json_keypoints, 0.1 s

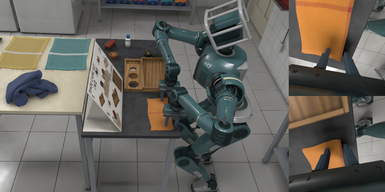R 311 69 19, 7 0 -100, -100 0 -7, 38. L 301 258 20, 9 1 -100, -100 -3 -9, 38. Base. Camera 518 1301 1162, -5 -74 -67, -100 2 6
{"right": {"points": [303.0, 68.5, 138.6, 340.4, 68.8, 21.0, 282.5, 68.6, 16.8]}, "left": {"points": [290.3, 256.5, 139.3, 271.8, 257.4, 17.3, 329.6, 258.9, 22.3]}, "base": [0.0, 0.0, 0.000]}

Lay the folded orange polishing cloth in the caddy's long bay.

{"right": {"points": [303.1, 68.6, 138.9, 321.4, 68.7, 19.8, 301.4, 68.6, 18.5]}, "left": {"points": [290.5, 256.6, 139.5, 290.9, 258.0, 19.1, 310.8, 258.5, 20.8]}, "base": [-0.1, 0.0, 0.000]}
